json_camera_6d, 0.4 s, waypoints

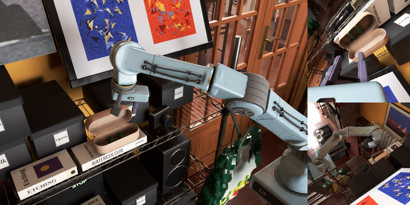R -107 19 860, -21 70 68, -97 -7 -23, 41. Base. Camera 673, 0 -83 -56
{"arm": {"position": [-0.107, 0.019, 0.860], "rotation": [0.114, 0.708, -0.697, -0.972, -0.067, -0.226], "gripper": 0.041}, "base": [0.000, 0.000, 0.000]}

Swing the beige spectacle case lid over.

{"arm": {"position": [-0.126, -0.002, 0.866], "rotation": [-0.318, 0.398, -0.860, -0.918, -0.355, 0.175], "gripper": 0.054}, "base": [0.000, 0.000, 0.000]}
